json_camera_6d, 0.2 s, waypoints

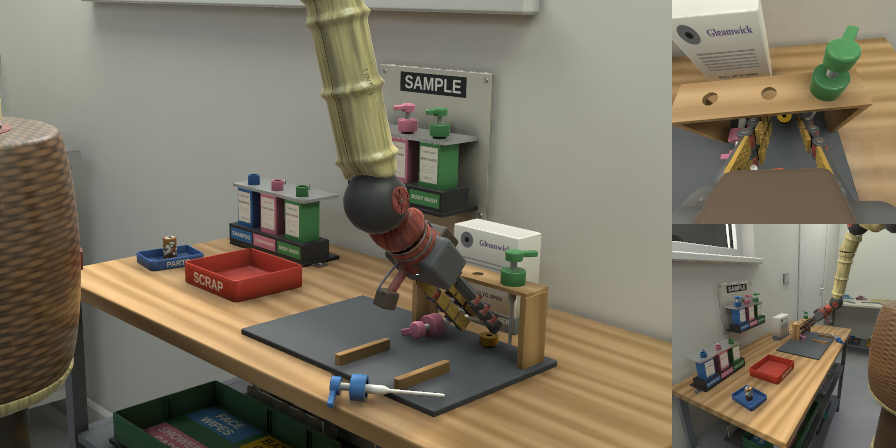R 201 132 1396, 54 58 61, 63 19 -75, 42. Base. Camera 517, 1 -97 -23
{"arm": {"position": [0.201, 0.132, 1.396], "rotation": [0.554, -0.791, 0.260, 0.630, 0.194, -0.752], "gripper": 0.042}, "base": [0.000, 0.000, 0.000]}

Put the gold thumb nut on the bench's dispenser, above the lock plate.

{"arm": {"position": [0.202, 0.133, 1.397], "rotation": [0.554, -0.791, 0.260, 0.630, 0.194, -0.752], "gripper": 0.041}, "base": [0.000, 0.000, 0.000]}
